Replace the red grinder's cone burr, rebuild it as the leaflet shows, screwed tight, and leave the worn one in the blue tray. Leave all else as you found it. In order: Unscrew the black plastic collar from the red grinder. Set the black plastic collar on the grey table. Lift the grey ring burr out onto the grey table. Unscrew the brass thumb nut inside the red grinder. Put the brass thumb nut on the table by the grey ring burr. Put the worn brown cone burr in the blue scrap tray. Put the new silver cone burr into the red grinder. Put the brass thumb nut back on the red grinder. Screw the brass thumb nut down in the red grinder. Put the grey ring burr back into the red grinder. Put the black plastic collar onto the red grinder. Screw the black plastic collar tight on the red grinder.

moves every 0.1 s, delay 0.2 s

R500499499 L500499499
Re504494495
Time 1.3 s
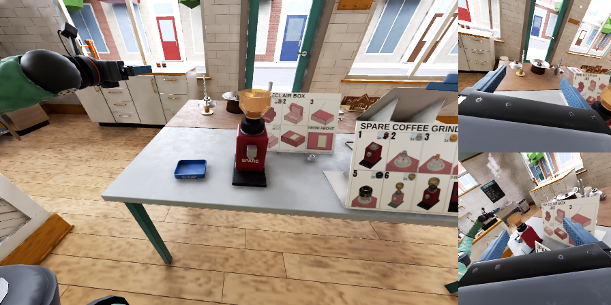C536 R637524360423507564563529572110e680615242 L423520397535507593593501465110e308545268

Re511483484
R500498498e515475476
Re515472475
Re514470475
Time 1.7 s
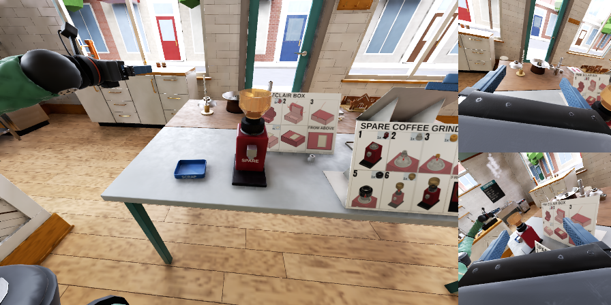C536 R637524360423507564562529572110e682612239 L423520397535507593593501464110e308545268

Re513470476
Re512469477
Re510471481
Re509470481
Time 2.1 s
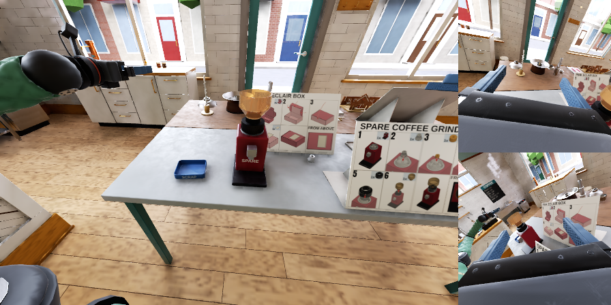C536 R637524360423507564563529572110e688600228 L423520397535507593593501465110e308545268

Re508470482
Re507470484
Re504482491
hold
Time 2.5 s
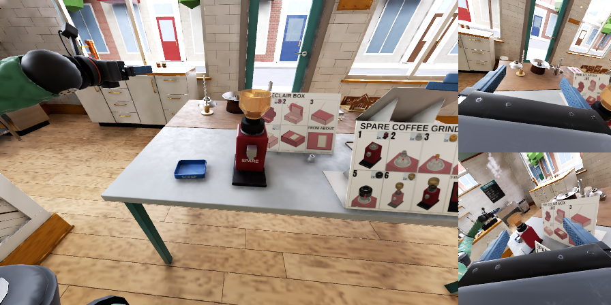C536 R637524360423507564563529572110e692587219 L423520397535507593593501465110e308545268

hold
hold
hold
hold
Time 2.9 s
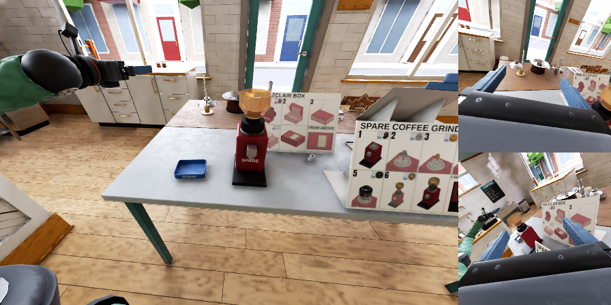C536 R637524360423507564563529572110e693581216 L423520397535507593593501465110e308545268

R490499500500501499460 L503503501495501504500
R479500502499502497460 L507508504489503507500
R465500505497504496460 L510512506485504509500
R454501507496506494460 L510514506483505510500
R447500507496507493469 L511515505483505511500
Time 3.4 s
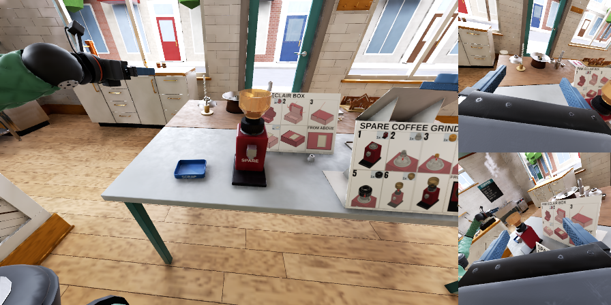C536 R632524361425510565565529571098e693580217 L425522398537518591592503462110e309546272

R447500506496507493500 L510513504483505511500
R447500506496506494500 L511512504484505511500
R447501507496506494500 L511512504483505511500
R446501507496507493500 L512513504483505511500
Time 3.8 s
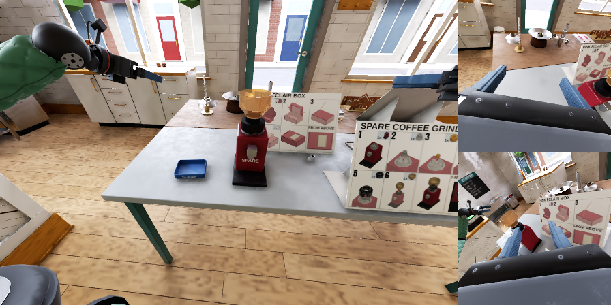C536 R611525365432520571573526563056e694575223 L430528400538545581589507454110e313555290

R447501507496507493500 L511512504483504511500e527515554
R447500506496507493500 L510512503483504512500e527510550
R447500506496506494500 L510511502484504511500
R447500506496506494500 L511511502483505511500
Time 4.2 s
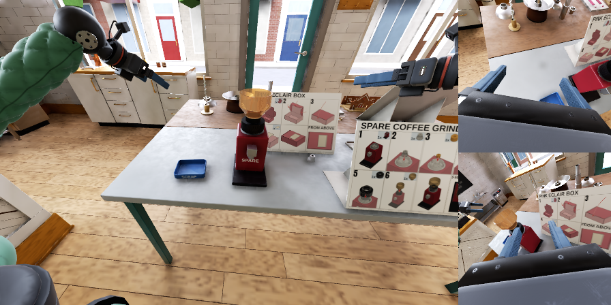C536 R590526368441531575581523554056e692573241 L434534402534568565584509446110e322563310

R446501507496507494500 L510511503483505511500
R447501507496507493500 L509510503483505511500
R447500506496506493500 L509510502484504512500e527493534
R448500505496506493500 L510510502484504512500e524483529
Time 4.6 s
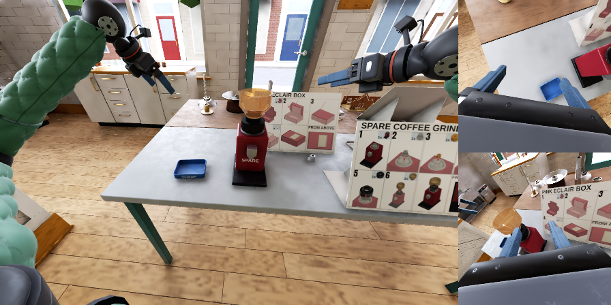C536 R568527371452540578588518545056e685572267 L438539404526586544578508438110e333564327

R449500505496507494500 L510509502484504511500e519476523
R447500505496507493500 L510509502483505511500
R449500506496506493500 L509508502484505510500
R448501506496506493500 L509508502485504510500
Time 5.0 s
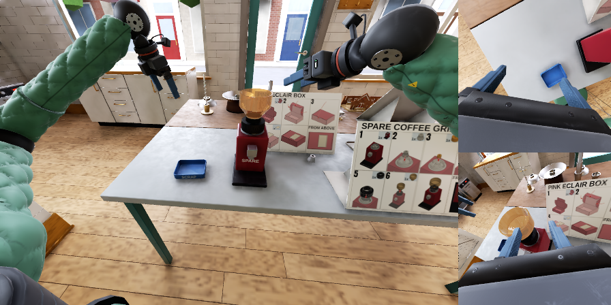C536 R546528374463549579593512536056e671565294 L442544405513597521573505432110e342558337

R449501507496507494500e450474550 L507505501488503508500e512468510
R450499505496507494500 L505501499493502505500e505470503
R455498503497506494500 L502498497497501502500e502486501
R465499501497504495500 L502499498
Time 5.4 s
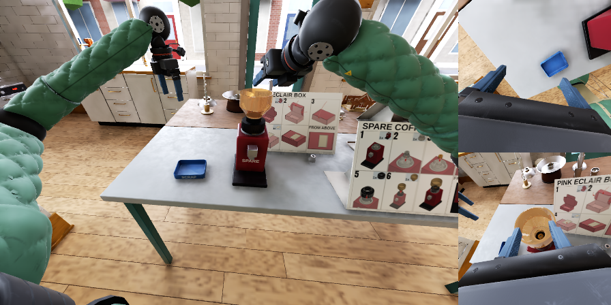C536 R525529377476556579596505526056e652554316 L445548406501600501569500428110e350551344

R479500502
R492499501499501499500
R498499500
hold
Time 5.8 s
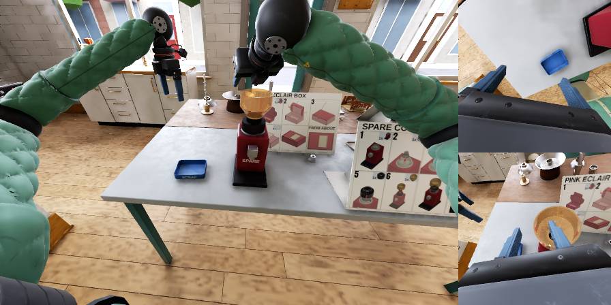C536 R513529379483560578598500521056e638545328 L446548406500600500568499427110e351547344

hold
hold
hold
hold
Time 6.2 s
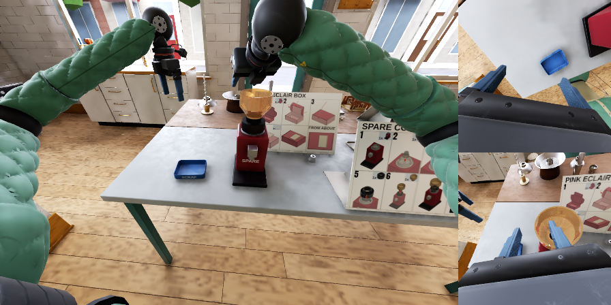C536 R512529379483560578598500521056e636544329 L445548406500600500568500427110e350547344

hold
R502498497 L502497498
R502497497 L502496497
R502497497
hold
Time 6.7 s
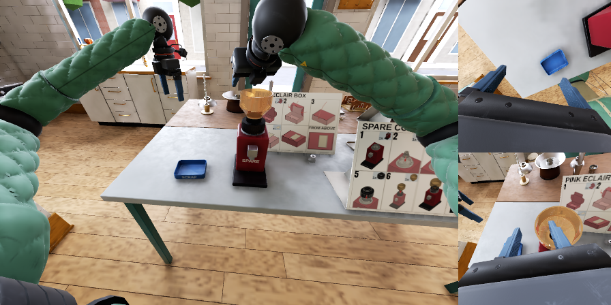C536 R512529379483560578598500521056e636544329 L446548406500600500568500427110e350547344

hold
R500500500500500500478
R498506507
R497513513
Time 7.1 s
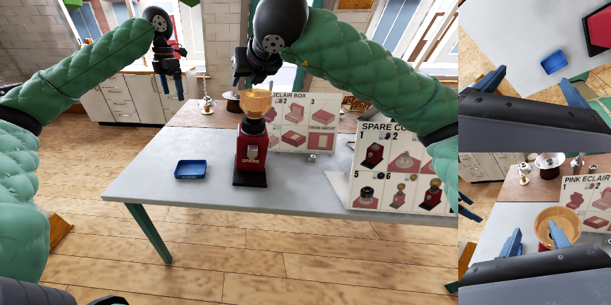C536 R512529379483560578598500521056e636544329 L446547405500600500568500427110e350546344

R497519514
R498520511
R498520506
R499517502
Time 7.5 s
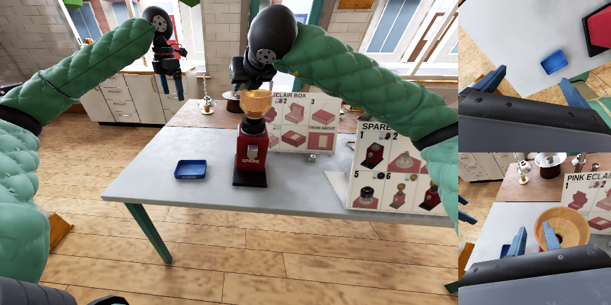C536 R511535384483561578598500521034e635548330 L446547405500600500568500427110e350546344

R500510500 L501498498
R501503499
hold
R501499499500500501466
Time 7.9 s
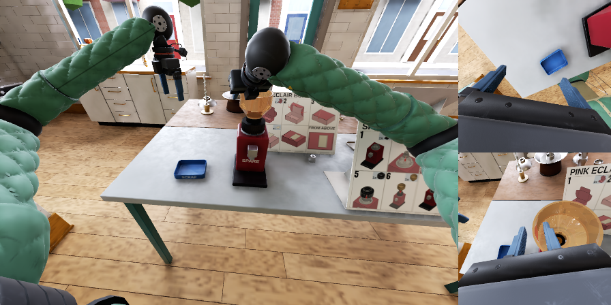C536 R510541385483561578598500521034e635552330 L446547405500600500568500427110e350546344

hold
hold
hold
hold
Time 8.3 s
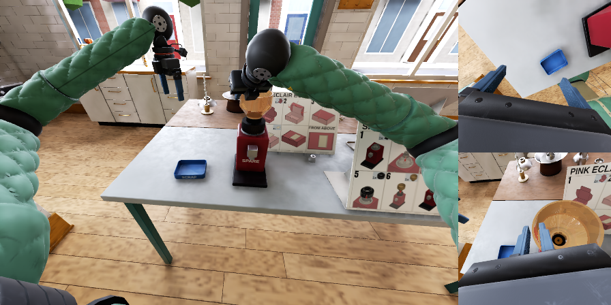C536 R510541385483561578598501521009e636553330 L446547405500600500568500427110e350546344

hold
hold
hold
R501498498
hold
R500497498
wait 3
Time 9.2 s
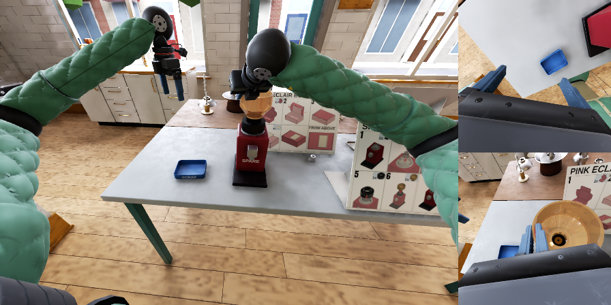C536 R510541385483561578598501521007e636553330 L446547405500600500568500427110e350546344

R501495498
R501491498 L503498498
R501486498 L513498495e506494505
R502483498501501500500 L525499492e511485508
